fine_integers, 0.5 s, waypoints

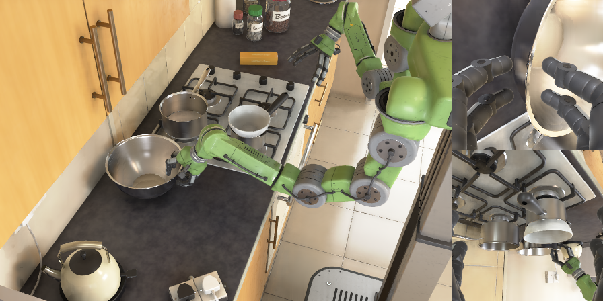R 411 -401 222, 43 48 -76, -74 67 0, 126, tips 18 -74 147, 18 74 146, -18 74 146, -18 -74 146. L 698 147 112, 56 -8 -82, 81 -11 57, 27, tips 18 21 147, 18 -22 146, -18 -22 146, -18 23 146. Camera 166 1191 1316, 24 -69 -69, -94 -33 0
41097,-40091,22169,-10094,22624,3691,12610,1800,-7393,14687,1842,7408,14644,-1842,7394,14639,-1842,-7408,14645,69802,14687,11238,19843,17289,5402,2705,1819,2077,14664,1842,-2227,14624,-1842,-2210,14625,-1842,2252,14626

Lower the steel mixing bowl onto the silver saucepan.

41081,-40087,22170,-10093,22621,3696,12610,1804,-7496,14688,1842,7434,14634,-1842,7375,14629,-1842,-7398,14652,70528,14581,9158,19812,17269,5435,1674,1819,1083,14663,1842,-2111,14628,-1842,-2088,14628,-1842,1493,14626
